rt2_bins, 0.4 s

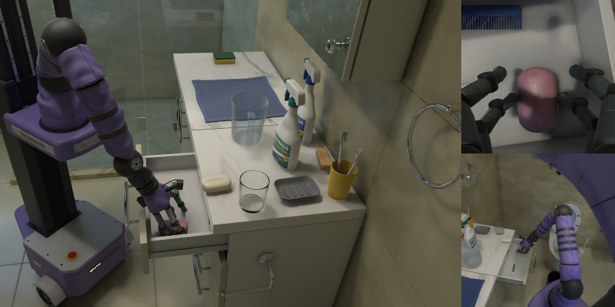R 587 -53 40, 39 30 -87, 62 -79 1, 72, tips 18 -44 147, 18 44 147, -18 33 146, -18 -34 146. Camera 1142 -719 937, -41 69 -60, 83 55 6

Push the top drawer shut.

0 124 117 170 131 126 129 132 128 131 128 128 125 128 128 130 128 128 127 128
